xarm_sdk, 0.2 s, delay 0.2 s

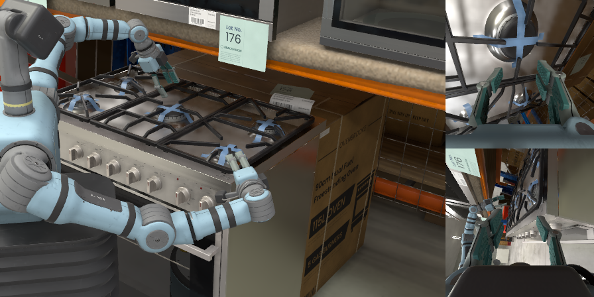R 541 48 979, 2 99 -13, 27 -13 -95, 60. L 423 605 1010, 44 21 -87, 50 75 43, 60. Camera 193 -1318 1719, 20 88 -44, 98 -20 4
right.set_servo_cartesian([541.1, 47.7, 978.8, -97.6, -15.6, 1.0])
right.set_gripper_position(426)
left.set_servo_cartesian([423.2, 605.5, 1009.5, 153.6, 13.3, 140.2])
left.set_gripper_position(426)

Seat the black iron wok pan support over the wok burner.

right.set_servo_cartesian([540.7, 49.2, 979.1, -97.7, -15.6, 1.0])
left.set_servo_cartesian([422.6, 606.3, 1008.4, 153.8, 13.7, 139.9])
